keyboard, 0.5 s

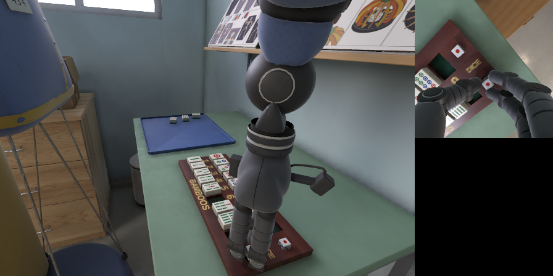R 86 298 251, 1 100 0, -43 0 -91, 8, tips 0 -15 176, 15 17 178, -15 14 178. Camera 1141, 1 40 92, 100 -3 0

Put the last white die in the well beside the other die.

> f1 w1 x8
